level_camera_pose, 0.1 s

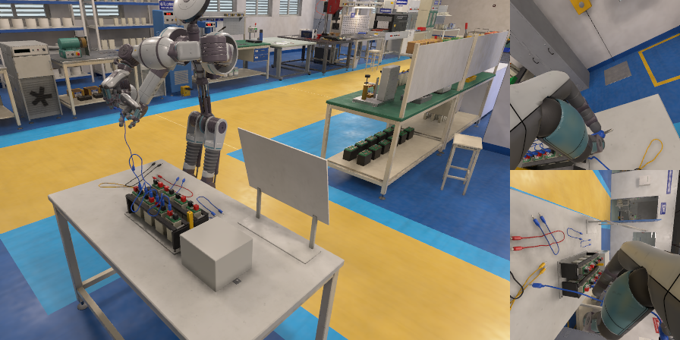R -651 618 1759, -22 63 -74, 96 0 -29, 17, tips 21 32 153, 23 84 155, 9 55 93. L -666 490 1669, -1 100 -3, 46 3 89, 0, tips 20 -43 153, 24 -70 155, 9 -55 79. Base. Camera 920, 1 44 90, 100 -3 0
R337655690478563426596500471017t500500500i500500500m500500500 L333622667499600497546503589000t500500500i500500500m500500500 B500500500

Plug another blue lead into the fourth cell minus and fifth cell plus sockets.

R343657683482562424597500477017 L332611665497600498561503580000t502487496i502511496
